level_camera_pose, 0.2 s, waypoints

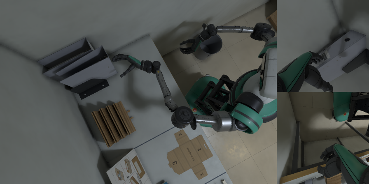R 305 1212 487, -98 18 -9, 19 81 -55, 24, tips 15 27 124, 21 66 125, 4 67 126, -13 67 122, -28 69 109. L -128 1006 273, -89 0 -46, 46 0 -89, 90, tips 15 6 125, 21 -99 125, 4 -99 125, -13 -100 122, -28 -100 105. Base. Camera 2008, -1 99 13, 100 1 0
R576803372402518491519581445024t500500500i500500500m500500500r500500500l500500500 L468751318411500454546500411090t500500500i500500500m500500500r500500500l500500500 B500500500

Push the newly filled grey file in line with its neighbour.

Rt500499500l499500500 L464752316411500454546500411089t500501500i500500501r500501500l500500501
